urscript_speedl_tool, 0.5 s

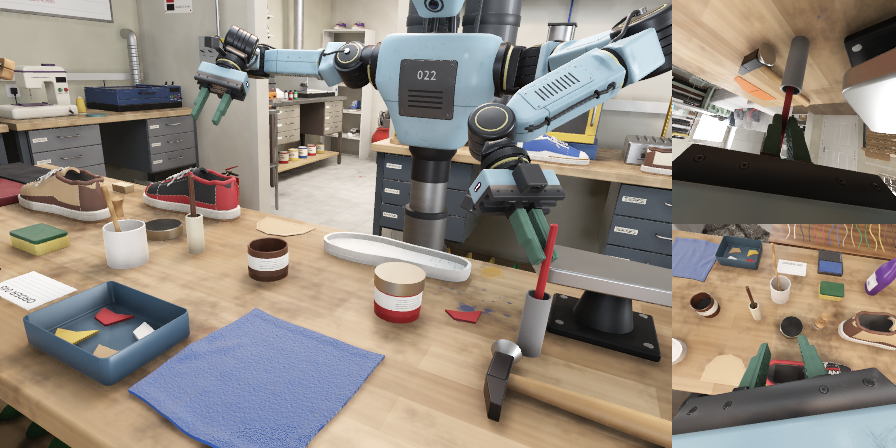R -286 114 1017, -28 74 -61, -96 -20 20, 40. L 272 218 529, 16 62 -77, 98 3 22, 9. Camera 359, 1 33 94, 100 -3 0

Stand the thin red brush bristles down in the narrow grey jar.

speedl(in_tool([0.000, 0.000, 0.000, 0.00, 0.00, 0.00]), a=5) # right
rq_move(163) # right
speedl(in_tool([0.038, 0.000, 0.030, 0.00, 0.00, 0.00]), a=5) # left
rq_move(254) # left
